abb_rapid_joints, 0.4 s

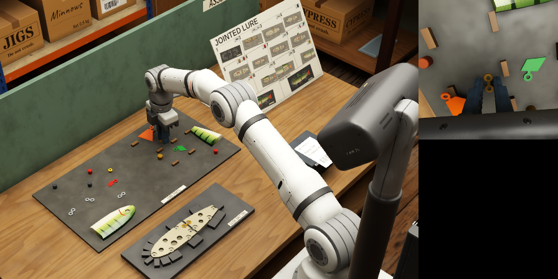R joints 11 65 51 0 64 89, 772 -144 20, -1 0 -100, -98 19 1, 15. Torso joints 471. Base. Camera -351 843 1312, 52 -55 -66, -73 -69 0
MoveAbsJ [11.5,65.3,51.1,0.0,64.0,89.5], vmax, fine, tool0;
g_MoveTo 15.2;
Set_torso [470.6];
Set_base [0.0,0.0,0.0];

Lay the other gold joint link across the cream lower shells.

MoveAbsJ [11.4,64.1,51.7,0.0,64.6,89.5], vmax, fine, tool0;
g_MoveTo 9.6;
